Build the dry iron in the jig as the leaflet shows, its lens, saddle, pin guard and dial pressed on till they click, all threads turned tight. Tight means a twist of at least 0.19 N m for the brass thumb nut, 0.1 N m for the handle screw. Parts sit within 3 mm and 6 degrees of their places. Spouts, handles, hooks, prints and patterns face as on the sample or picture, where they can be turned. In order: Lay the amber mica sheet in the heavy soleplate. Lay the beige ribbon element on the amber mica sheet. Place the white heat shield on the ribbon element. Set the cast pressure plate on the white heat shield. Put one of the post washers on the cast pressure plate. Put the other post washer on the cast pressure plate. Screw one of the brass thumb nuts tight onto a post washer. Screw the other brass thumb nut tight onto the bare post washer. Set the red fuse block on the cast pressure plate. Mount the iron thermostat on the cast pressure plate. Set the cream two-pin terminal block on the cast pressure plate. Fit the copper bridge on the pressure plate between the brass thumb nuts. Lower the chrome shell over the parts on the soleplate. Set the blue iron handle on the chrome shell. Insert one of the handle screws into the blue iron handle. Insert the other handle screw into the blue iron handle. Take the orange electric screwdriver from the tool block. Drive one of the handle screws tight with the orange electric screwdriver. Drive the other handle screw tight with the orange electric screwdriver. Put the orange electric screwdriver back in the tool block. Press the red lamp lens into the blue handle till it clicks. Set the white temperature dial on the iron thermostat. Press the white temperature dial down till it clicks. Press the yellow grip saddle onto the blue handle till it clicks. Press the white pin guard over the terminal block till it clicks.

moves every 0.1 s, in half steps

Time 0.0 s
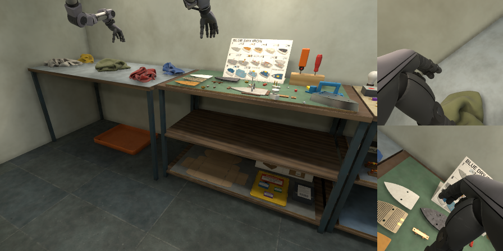C526 R526516588500600500546500589096t515488623i526605624m505606625r484606622l460602603e499455486 L352533727500600500454500411096t515512623i526395624m505394625r484394622l460398603e323493627

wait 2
Rr501490501l500498501
Rr504458494l505476507
Rr505437467l511447495
Rr504448447l512439467
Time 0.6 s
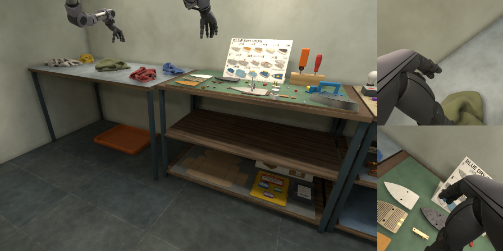C526 R526516588500600500546500589096t515488623i526605624m505606625r488564614l466576610e499455486 L352533727500600500454500411096t515512623i526395624m505394625r484394622l460398603e323493627

Rr501477456l507461453
Rr500496478l502489465
Rr500499493l499502485
Rr500500495l500501494
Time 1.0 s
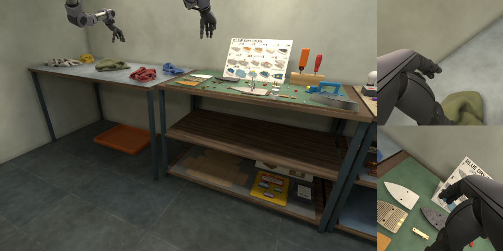C526 R526516588500600500546500589096t515488623i526605624m505606625r489540570l473538563e499455486 L352533727500600500454500411096t515512623i526395624m505394625r484394622l460398603e323493627

B499496503
B496484510
B492469519
B488456527
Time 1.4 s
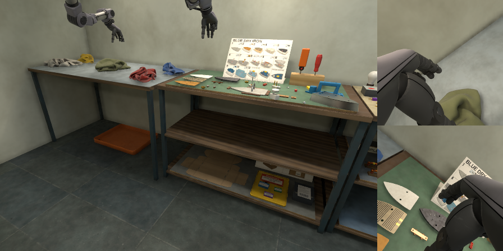C526 R529516588500600500543500590096t515488623i526605624m505606625r489540566l473538560e505455485 L352532722500600500457500410096t515512623i526395624m505394625r484394622l460398603e325493622

B486447533
B485443536
B486444535
B488450532
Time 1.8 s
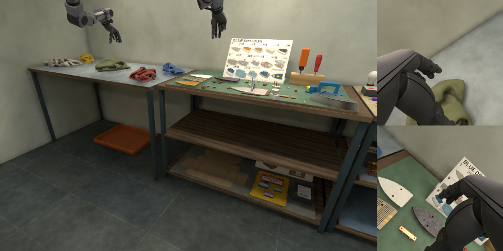C526 R542516587500600500534500594096t515488623i526605624m505606625r489540566l473538560e529455483 L353533703500600500466500406096t515512623i526395624m505394625r484394622l460398603e336493600

B490462525
B494477516
hold
hold
